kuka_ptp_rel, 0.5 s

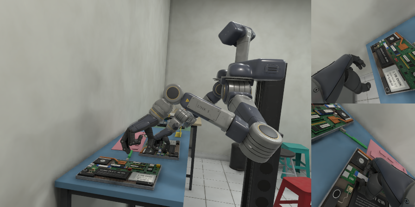R joints 15 44 -88 102 9 -95 76, 410 18 12, -4 -3 -100, 100 1 -4, 5, tips 18 32 106, 18 59 107, 6 44 64, -10 42 57, -22 41 52. L joints 93 65 -74 109 57 -77 19, 434 427 152, 0 0 -100, -98 -20 0, 52, tips 15 -13 124, 24 -80 125, 7 -80 125, -10 -40 66, -22 -39 60. Torso joints 603. Base. Camera 259 1136 404, 17 -98 -11, -98 -18 7

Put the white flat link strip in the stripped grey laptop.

R: PTP_REL {A1 -0.64, A2 0.92, A3 1.76, A4 1.41, A5 1.09, A6 -2.06, A7 -0.72}
R: GRIP(11.4)
R: SET_thumb({thumb_x -0.1, thumb_y -0.5, thumb_z 0.0})
R: SET_index({index_x -0.4, index_y 5.0, index_z 0.5})
R: SET_middle({middle_x 0.0, middle_y -1.1, middle_z 8.9})
R: SET_ring({ring_x 0.3, ring_y -2.4, ring_z 7.2})
R: SET_little({little_x -0.7, little_y 0.0, little_z 4.7})
L: GRIP(52.0)
